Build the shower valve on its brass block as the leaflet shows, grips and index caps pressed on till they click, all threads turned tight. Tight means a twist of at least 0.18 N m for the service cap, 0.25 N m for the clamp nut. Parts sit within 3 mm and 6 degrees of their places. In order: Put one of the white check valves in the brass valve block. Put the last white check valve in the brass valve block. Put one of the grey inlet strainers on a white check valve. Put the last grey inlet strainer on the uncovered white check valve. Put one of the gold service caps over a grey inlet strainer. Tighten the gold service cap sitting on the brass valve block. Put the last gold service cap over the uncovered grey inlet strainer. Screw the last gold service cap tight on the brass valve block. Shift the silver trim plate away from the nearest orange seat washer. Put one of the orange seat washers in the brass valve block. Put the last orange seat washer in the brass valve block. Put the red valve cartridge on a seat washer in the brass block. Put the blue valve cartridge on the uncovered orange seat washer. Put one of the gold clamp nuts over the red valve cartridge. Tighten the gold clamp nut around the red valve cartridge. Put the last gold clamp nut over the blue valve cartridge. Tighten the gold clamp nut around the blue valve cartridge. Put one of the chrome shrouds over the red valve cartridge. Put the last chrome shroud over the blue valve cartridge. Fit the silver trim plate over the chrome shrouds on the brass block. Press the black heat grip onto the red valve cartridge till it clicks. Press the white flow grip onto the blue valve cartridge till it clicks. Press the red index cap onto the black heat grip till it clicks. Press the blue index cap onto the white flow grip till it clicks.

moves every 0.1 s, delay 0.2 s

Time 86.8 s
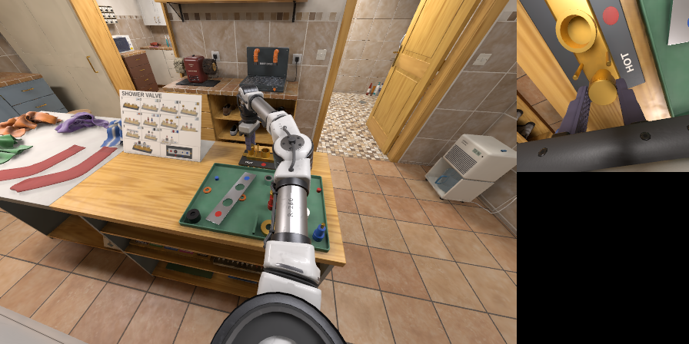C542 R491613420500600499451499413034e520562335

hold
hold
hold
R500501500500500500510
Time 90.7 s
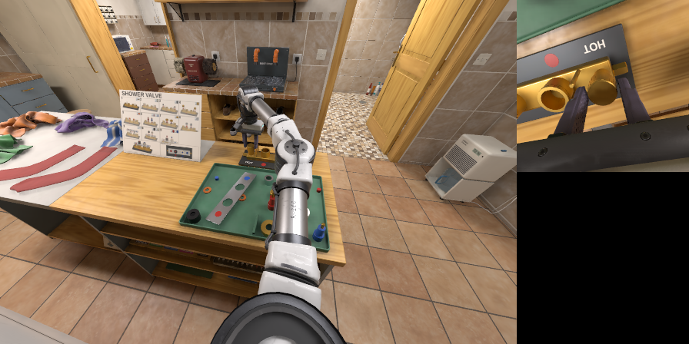C542 R491613420500600500402500519040e522565335

R500501500500494500500
hold
hold
R500500500500500500460
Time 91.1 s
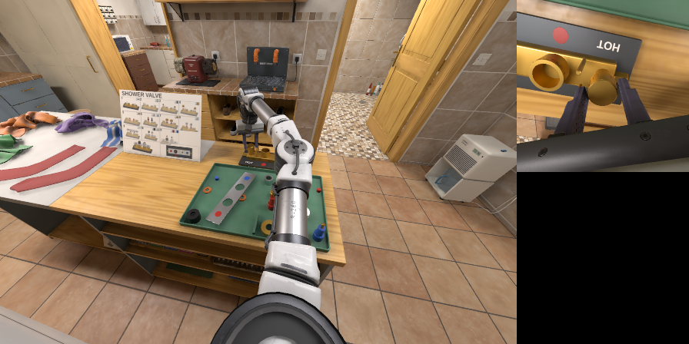C542 R491613420500600500402500479040e521565335

hold
hold
hold
hold
hold
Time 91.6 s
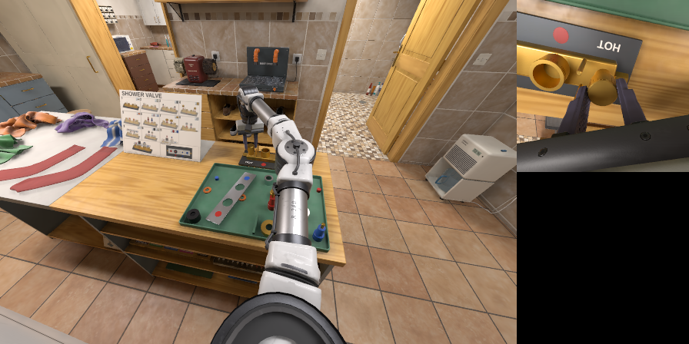C542 R491613420500600500402500479035e521565335

R500500500500513500500
R500500500500535501500
R500500500500551501500
R500500500501556501500
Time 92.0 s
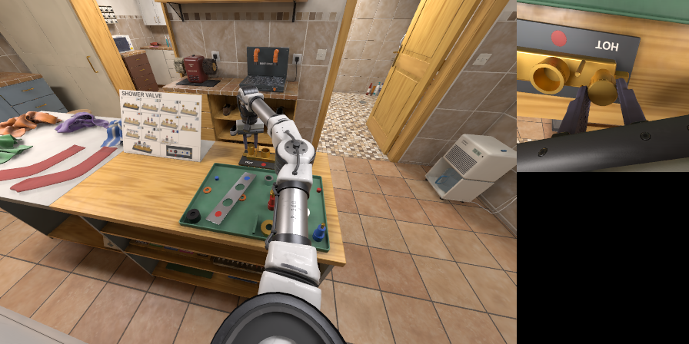C542 R491613420500600500400500492034e521565335

R500500500501557501500
R500500500501557502500
R500500500501557502500
R500500500501557502500
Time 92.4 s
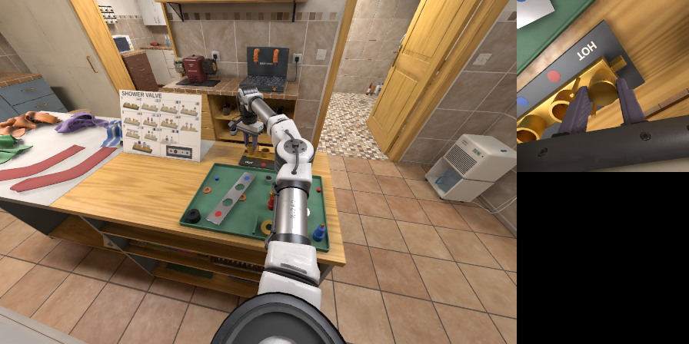C542 R491613420501600500426501567034e521565335

R500500500501557501500
R500500500501557501500
R500500500501557501500
R500500500501557501500
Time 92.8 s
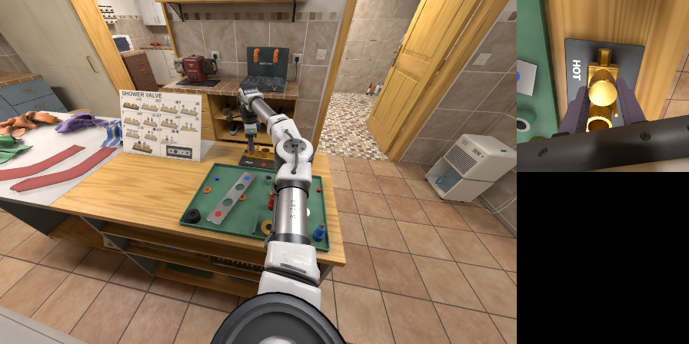C542 R491613420500600499500501600034e521564335

R500500500501557501500
R500500500501557500500
R500500500501557500500
R500500500501557500500
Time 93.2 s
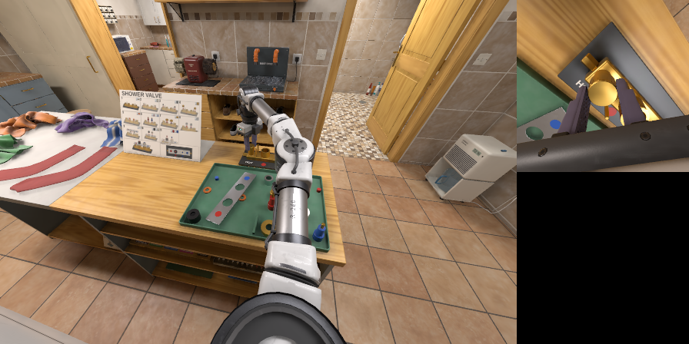C542 R491613420500600499574501567034e521564335

R500500500501557500500
R500500500501557501500
R500500500501557501500
R500500500500557501500
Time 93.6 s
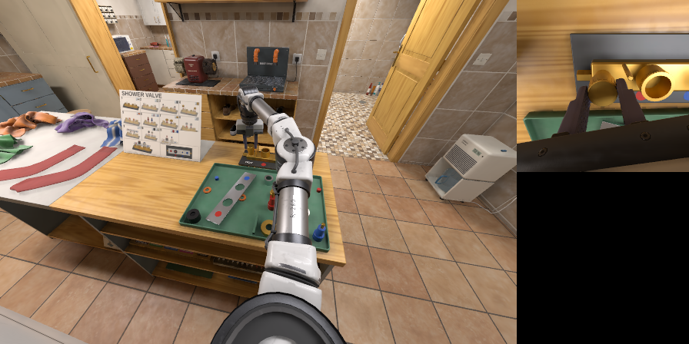C542 R491613420500600500600500490034e521563335

R499500500500557501500
R499499500501557501500
R499499500501557501500
R500499501501557502500
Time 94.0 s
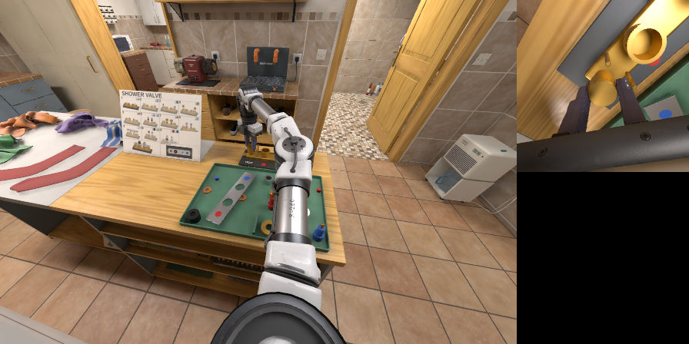C542 R491614420501600499560499420034e521563335

R500499501501557502500
R500499501502557501500
R500499501501557500500
R500499501501557501500
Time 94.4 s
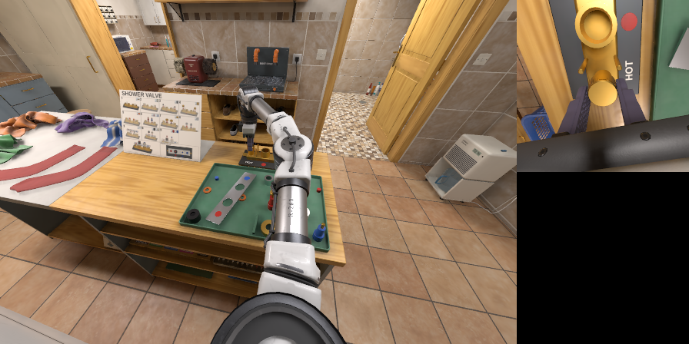C542 R491614420500600499481499402034e520562335

R500499501501545501500
R500499500501523500500
hold
hold
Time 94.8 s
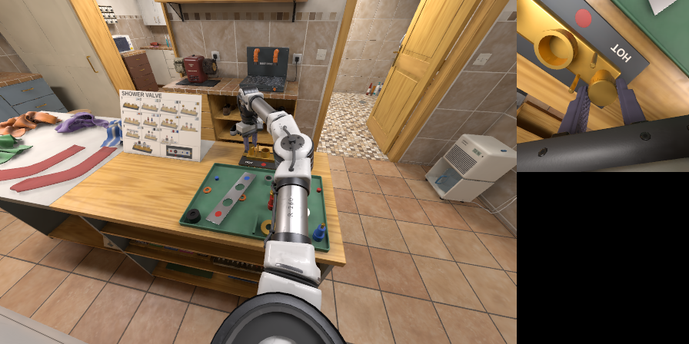C542 R491614420500600499422499438034e521561335

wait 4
R500498500
hold
hold
R500498500501500500510
R500498500501500500506
hold
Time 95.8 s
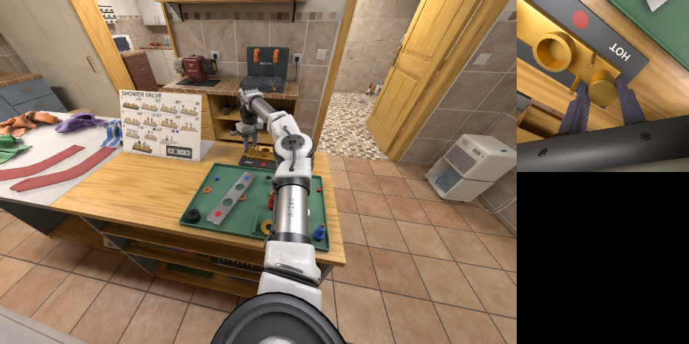C542 R491614420500600499421499439034e521561335

hold
hold
hold
R500501500500488499500
